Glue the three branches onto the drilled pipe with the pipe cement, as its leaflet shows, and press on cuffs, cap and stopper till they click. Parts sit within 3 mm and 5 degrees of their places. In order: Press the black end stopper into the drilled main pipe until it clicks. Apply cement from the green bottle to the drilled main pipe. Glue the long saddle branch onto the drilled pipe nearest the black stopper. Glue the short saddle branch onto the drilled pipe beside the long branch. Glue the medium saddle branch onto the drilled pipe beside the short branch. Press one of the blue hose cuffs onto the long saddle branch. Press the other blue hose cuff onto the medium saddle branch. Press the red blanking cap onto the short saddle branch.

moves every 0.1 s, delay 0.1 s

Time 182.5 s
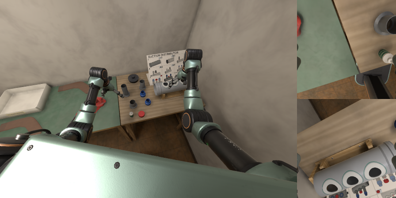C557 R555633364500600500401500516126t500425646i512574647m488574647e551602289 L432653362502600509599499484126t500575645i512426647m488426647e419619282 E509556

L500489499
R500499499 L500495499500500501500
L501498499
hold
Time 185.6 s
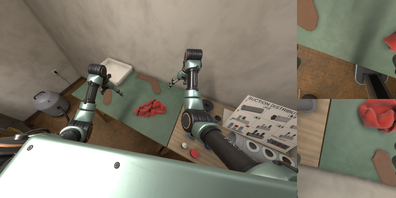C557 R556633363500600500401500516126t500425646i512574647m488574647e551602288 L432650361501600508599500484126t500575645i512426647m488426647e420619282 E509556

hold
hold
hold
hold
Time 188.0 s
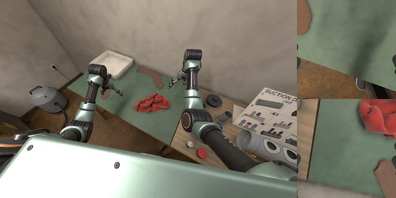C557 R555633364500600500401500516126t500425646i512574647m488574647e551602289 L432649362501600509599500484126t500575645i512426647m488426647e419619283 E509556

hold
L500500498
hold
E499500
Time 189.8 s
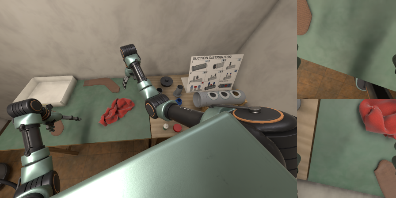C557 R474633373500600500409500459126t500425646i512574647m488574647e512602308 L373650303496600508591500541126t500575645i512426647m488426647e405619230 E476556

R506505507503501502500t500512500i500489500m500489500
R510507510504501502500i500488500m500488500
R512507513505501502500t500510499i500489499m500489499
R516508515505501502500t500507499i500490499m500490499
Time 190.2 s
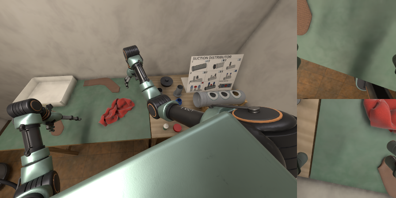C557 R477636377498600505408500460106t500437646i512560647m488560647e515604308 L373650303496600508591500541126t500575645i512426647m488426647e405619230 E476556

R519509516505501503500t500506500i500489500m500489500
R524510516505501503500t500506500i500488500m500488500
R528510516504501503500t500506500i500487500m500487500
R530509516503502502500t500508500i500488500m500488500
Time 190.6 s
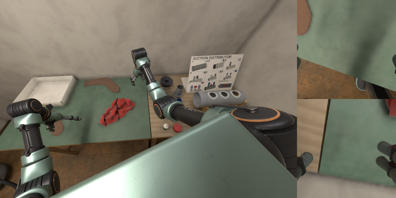C557 R487641385494599512408499462084t500445645i512546647m488546647e524608310 L373650303496600508591500541126t500575645i512426647m488426647e405619230 E476556

R532509515503502502500t500508500i500488500m500488500
R532508514503501502500t500509500i500489500m500489500
R532507513t500509500i500495500m500495500
R532506513503501501500t500509500i500496500m500496500
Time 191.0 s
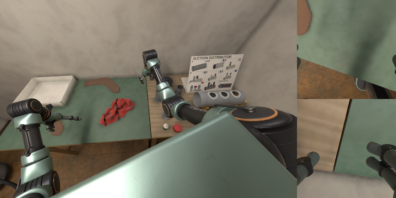C557 R500645392492598516407498463061t500456646i512534647m488534647e535610312 L372650303496600508591500541126t500575645i512426647m488426647e405619230 E476556

R534507513503501501500t500511500
R533506512503501502500t500503500i500496500m500496500
R533506512504501502500t500513498i500488498m500488498
R534506511504501501500t500503500i500498500m500498500
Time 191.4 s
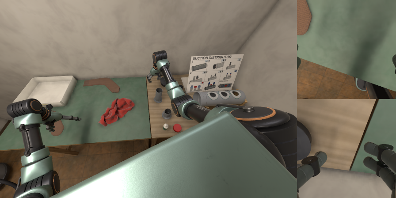C557 R515648398490597521406498465046t500465645i512529646m488529646e548612313 L372650303496600508591500541126t500575645i512426647m488426647e405619230 E476556

R534506511504501501500i500503500m500503500
R533505511504501501500i500506501m500506501
R533505510504501501500
R530504509505501501500
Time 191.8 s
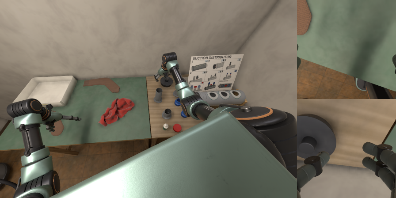C557 R529651403489596527406498466047t500467646i512531647m488531647e559612313 L372650303496600508591500541126t500575645i512426647m488426647e405619230 E476556

R528504508505501501500
R524503507504501501500
R521502506503501500500
R518502504503501500500
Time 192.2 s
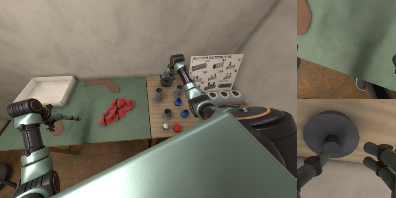C557 R540653407488594532405499467047t500467646i512532647m488532647e568611312 L372650303496600508591500541126t500575645i512426647m488426647e405619230 E476556

R515501503
R511500502502501500500
R508500501
R505500500501500500500
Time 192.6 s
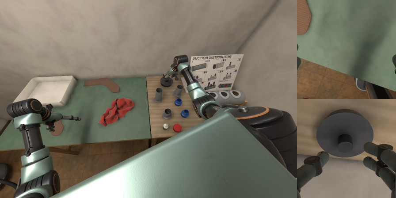C557 R545653409488593535405500469047t500467646i512532647m488532647e572610312 L372650303496600508591500541126t500575645i512426647m488426647e405619230 E476556

hold
hold
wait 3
R500498498
hold
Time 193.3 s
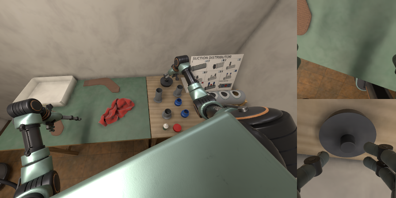C557 R546654409488593535405500468047t500467646i512532647m488532647e572610312 L372650303496600508591500541126t500575645i512426647m488426647e405619230 E476556

R500498498
hold
hold
R498505503t500501500i500499500m500499500
R496512507t500507499i500495499m500495499
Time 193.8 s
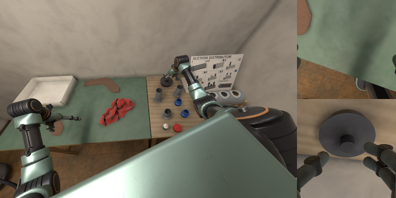C557 R545654410488593535405500468047t500467646i512531647m488531647e571610312 L372650303496600508591500541126t500575645i512426647m488426647e405619230 E476556

R495515508t500503500i500498500m500498500
R496515508t500508498i500493499m500493499
R497514506t500499500i500501500m500501500
R499513504i500501500m500501500
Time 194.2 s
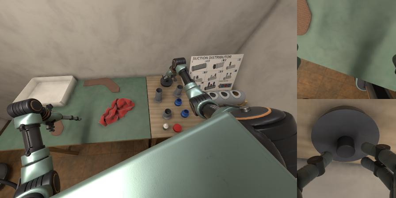C557 R543662413488593535405500468036t500473644i512527646m488527646e566610314 L372650303496600508591500541126t500575645i512426647m488426647e405619230 E476556

R499511503
R499509503
R499505501
hold
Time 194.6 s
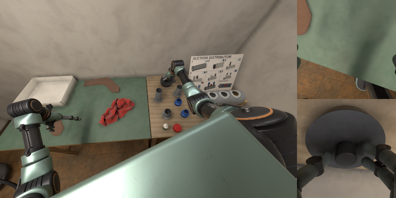C557 R543666415488593535405500468041t500470645i512529646m488529646e564609315 L372650303496600508591500541126t500575645i512426647m488426647e405619230 E476556

hold
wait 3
R501498500
hold
hold
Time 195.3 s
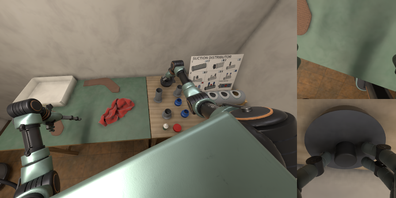C557 R543666415488593536405500468041t500470645i512529646m488529646e564609316 L372650303496600508591500541126t500575645i512426647m488426647e405619230 E476556

hold
R502492496t500497500i500503500m500503500
R503484493
R503477491
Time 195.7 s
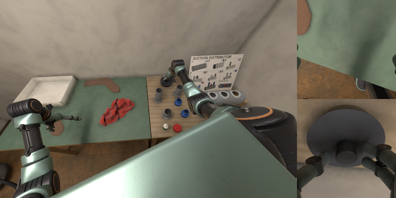C557 R544663414488593536405500468045t500468645i512530646m488530646e566609314 L372650303496600508591500541126t500575645i512426647m488426647e405619230 E476556

R503475490
R503478492
R502483494
R500491496499500501500
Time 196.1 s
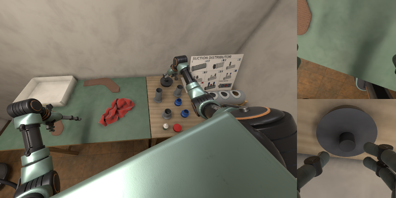C557 R544654411488593536405500468047t500468645i512531646m488531646e570610313 L372650303496600508591500541126t500575645i512426647m488426647e405619230 E476556

hold
hold
hold
R499509502t500502500i500498500m500498500
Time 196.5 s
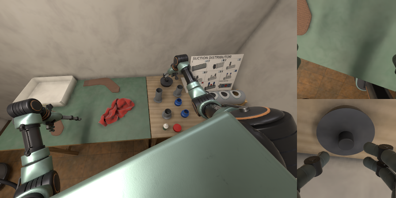C557 R544653410488593535405499468047t500468645i512531646m488531646e570610313 L372650303496600508591500541126t500575645i512426647m488426647e405619230 E476556

R498519505501500500500t500506499i500495499m500495499
R497521506t500502500i500498500m500498500
R497518506t500508498i500494499m500494499
R498515506t500498501i500501501m500501501
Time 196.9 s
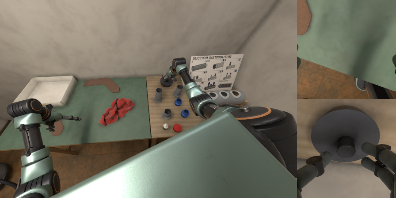C557 R543662413488593535405499468038t500472644i512528646m488528646e566609314 L372650303496600508591500541126t500575645i512426647m488426647e405619230 E476556

R499513504
R499507501
R500501500
hold
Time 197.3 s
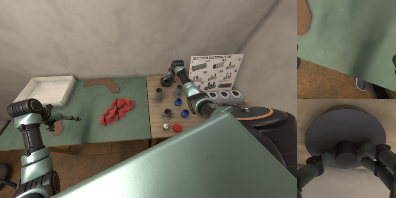C557 R543666415488593536405499468042t500470646i512529647m488529647e564609316 L372650303496600508591500541126t500575645i512426647m488426647e405619230 E476556

hold
Rt500509500i500491500m500491500
Rt500512500i500488500m500488500
Rt500512500i500488500m500488500
Rt500503499i500498499m500498499
Rt500515494i500489496m500489496
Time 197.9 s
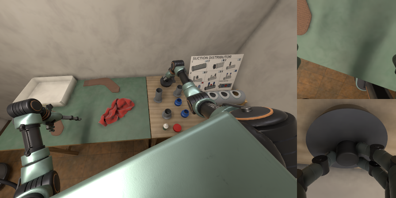C557 R543666415488593536405500468025t500478646i512520647m488520647e564609316 L372650303496600508591500541126t500575645i512426647m488426647e405619230 E476556

Rt500526487i500480491m500480491
Rt500530484i500476490m500476490
Rt500529485m500477490
Rt500529485i500476490m500476490
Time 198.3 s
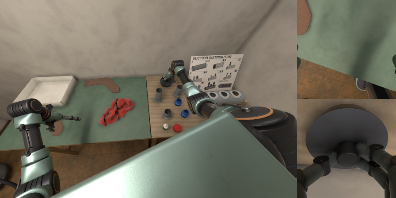C557 R543666415488593535405499468022t500481644i512520646m488519646e564609316 L372650303496600508591500541126t500575645i512426647m488426647e405619230 E476556

hold
hold
R500488499
R501477499500499498500
R504474497502495491500
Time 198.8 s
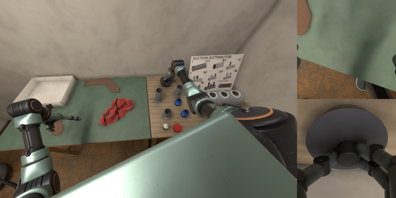C557 R543663415488593536405500468022t500481644i512520646m488519646e565608316 L372650303496600508591500541126t500575645i512426647m488426647e405619230 E476556

R508476494504491483500
R511481492504487475500
R515484491504486470500
R517485489504487468500
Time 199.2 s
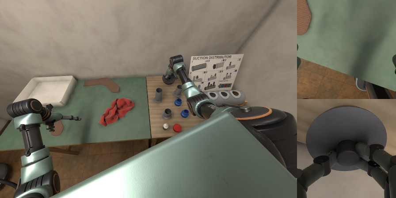C557 R547654413509591540415528455021t500481644i512520646m488519646e562612313 L372650303496600508591500541126t500575645i512426647m488426647e405619230 E476556

R518485488503488467500
R518485486502489466500
R517484484501491466500
R517484480500492465500
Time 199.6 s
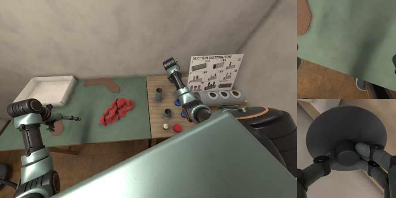C557 R556647408544576548449565444021t500481644i512520646m488519646e557618305 L372650303496600508591500541126t500575645i512426647m488426647e405619230 E476556

R517485477498493466500
R516487473495495467500
R516489469493497467500
R516494460491500468500
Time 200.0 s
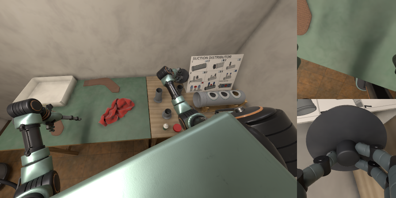C557 R564640398571549551492577437021t500481644i512520646m488519646e553625293 L372650303496600508591500541126t500575645i512426647m488426647e405619230 E476556

R514500452489504473500
R510509446488507481500
R507517446489509489500
R506524449490509496500
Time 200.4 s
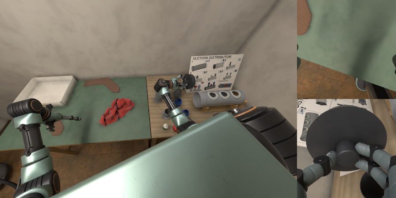C557 R570642376587529540513564424021t500481644i512520646m488519646e551629278 L372650303496600508591500541126t500575645i512426647m488426647e405619230 E476556

R505527455491508500500
R507526462492506501500
R510521470493504501500
R510516478495502501500
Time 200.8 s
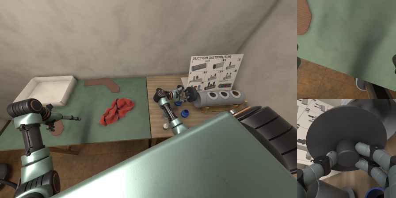C557 R573653358591532527506553416021t500481644i512520646m488519646e553631268 L372650303496600508591500541126t500575645i512426647m488426647e405619231 E476556

R510511485496502500500
R506505493
hold
hold
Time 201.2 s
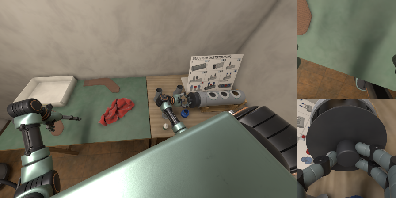C557 R575658352591534523504549413021t500481644i512520646m488519646e554631266 L372650303496600508591500541126t500575645i512426647m488426647e405619231 E476556

hold
R501498500500502497500
R501498501500503495500
R501499501500503495500
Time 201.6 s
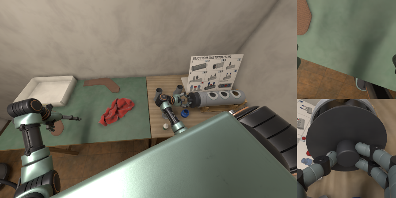C557 R576657353593530521504549413021t500481644i512520646m488519646e553631268 L372650303496600508591500541126t500575645i512426647m488426647e405619231 E476556

R501498501501503495500
R500498501501502497500t500528486i500475489
hold
hold
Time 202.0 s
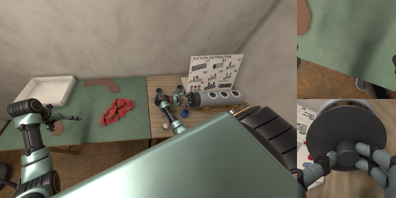C557 R576657353595525518504550413021t500481644i512520646m488518646e552631270 L372650303496600508591500541126t500575645i512426647m488426647e405619231 E476556

hold
hold
R501500499
R501501499
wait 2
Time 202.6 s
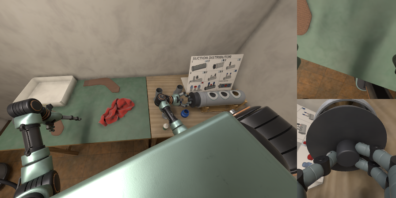C557 R576657353595525518504549413021t500481644i512520646m488518646e552631270 L372650303496600508591500541126t500575645i512426647m488426647e405619231 E476556

hold
R502499499
R504499499
R506499499
R506498499
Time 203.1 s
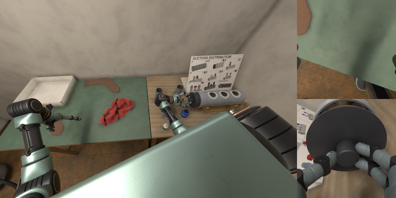C557 R577657353595525518504549413021t500481644i512520646m488518646e554631270 L372650303496600508591500541126t500575645i512426647m488426647e405619231 E476556

R506499499
R506499499499501500500
R506499500
R506499500500500500500
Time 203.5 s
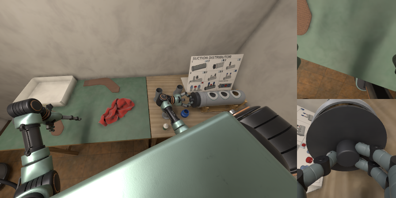C557 R579657353595526517503549413021t500481644i512520646m488518646e556631271 L372650303496600508591500541126t500575645i512426647m488426647e405619231 E476556

R506500500
R506500499
R506499499
R506499500
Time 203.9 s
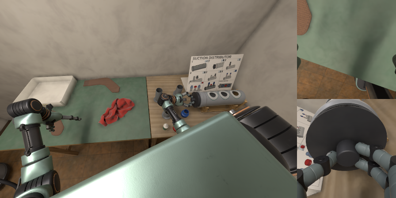C557 R582657353595525518503549413021t500481644i512520646m488518646e558631271 L372650303496600508591500541126t500575645i512426647m488426647e405619231 E476556

R507500500
R507499499
R506499499
R506500500
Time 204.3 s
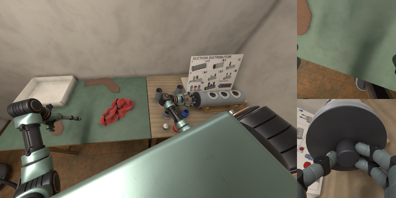C557 R584657354595525518503549413021t500481644i512520646m488518646e560631271 L372650303496600508591500541126t500575645i512426647m488426647e405619231 E476556

R507500500
R508500500
R510500500
R512500500
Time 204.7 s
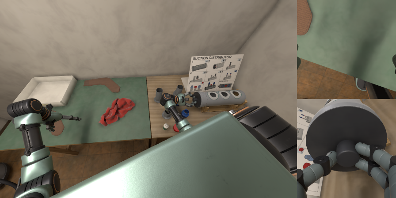C557 R586657354595526518503549413021t500481644i512520646m488518646e562630271 L373650303497600508591500541126t500575645i512426647m488426647e406619231 E476556

R514500500
R515500500t500529486i500476491
R503500499500500500500
hold
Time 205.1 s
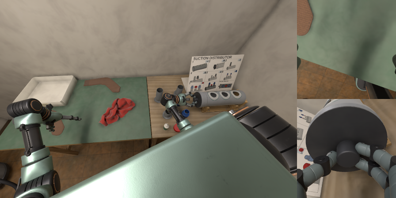C557 R587657354595526518503549413021t500481644i512520646m488519646e563630270 L373650303497600508591500541126t500575645i512426647m488426647e407619231 E476556

hold
hold
hold
hold
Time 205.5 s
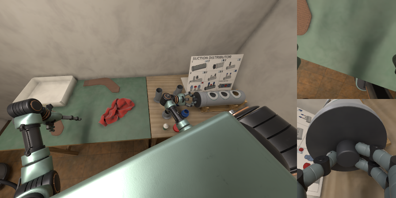C557 R585657354595526518503549413021t500481644i512520646m488518646e562630270 L373650303496600508591500541126t500575645i512426647m488426647e406619230 E476556

R503501499t500515494i500487496m500488496
R502501499t500501500i500499500m500499500
Rt500499500i500501500m500501500
R502500499t500498500i500503500m500503500
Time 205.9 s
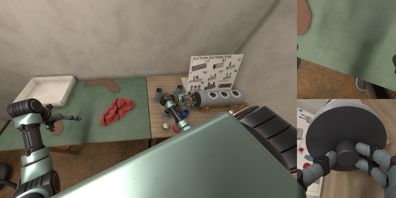C557 R585657354595526518503549413024t500479645i512520646m488519646e561630271 L372650303496600508591500541126t500575645i512426647m488426647e405619231 E476556

Rt500497500i500504500m500504500
Rt500494500i500507500m500508500
Rt500493500
Rt500495500
